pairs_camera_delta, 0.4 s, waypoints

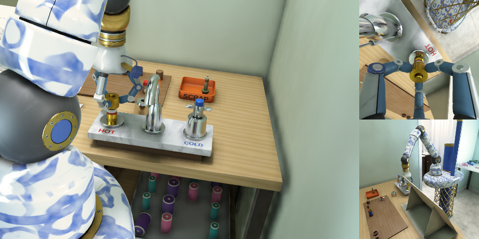R -161 -39 849, -10 85 52, -97 4 -25, 28, tips 0 -23 132, 19 10 132, -19 10 132. Base. Camera 1372, 10 -85 -52

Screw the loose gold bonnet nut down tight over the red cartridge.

position x=-1 y=+8 z=+5 grip=-14 thumb thumb_x=+0 thumb_y=+5 thumb_z=-3 index index_x=-9 index_y=-6 index_z=-6 middle middle_x=+9 middle_y=-5 middle_z=-5 | base forward=+0 left=+0 turn_left=+0.0
